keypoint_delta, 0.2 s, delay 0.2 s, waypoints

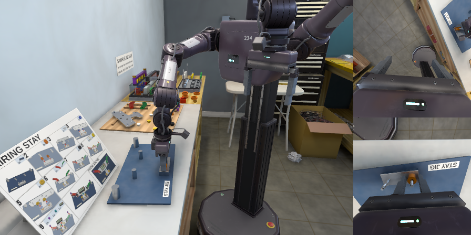R -58 533 779, 0 100 0, -7 0 -100, 33. L 246 194 614, 0 100 0, -67 0 74, 110. Base. Camera 1441, -1 39 92, 100 2 0

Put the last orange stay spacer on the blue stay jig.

R499487502501500498501499498 L500500501500499499500499499 B500500500
